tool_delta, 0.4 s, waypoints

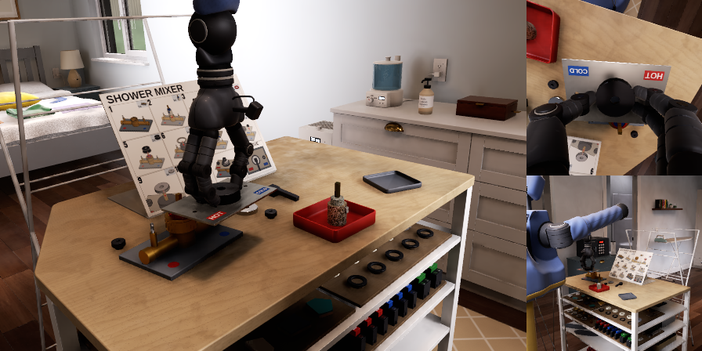R -83 282 750, -1 100 -1, -57 -1 -82, 57, tips 0 -40 176, 15 39 178, -15 40 178. Camera 420, -1 33 94, 100 4 0

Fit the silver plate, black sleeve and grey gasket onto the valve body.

R432515471500500501485t500518496i500486497m500485497
